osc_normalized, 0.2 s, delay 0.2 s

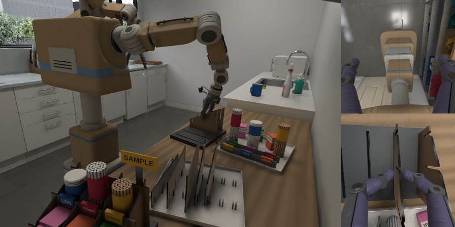R 330 -494 948, 15 31 -94, 98 -17 10, 11, tips 0 -14 145, 0 14 147. L 348 -5 1175, 0 0 -100, 0 -100 0, 126, tips 0 75 146, 0 -74 147. Base. Camera -652 -870 1309, 81 49 -32, 52 -85 3

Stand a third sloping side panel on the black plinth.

[0.001, -0.004, 0.005, 0.000, 0.000, 0.000, 0.76, 0.000, 0.000, 0.000, 0.000, 0.000, 0.000, 0.000, 0.000, 0.000, 0.000, 0.000, 0.000, -1.00, 0.000, 0.000, 0.000, 0.000, 0.000, 0.000, 0.000, 0.000, 0.000]
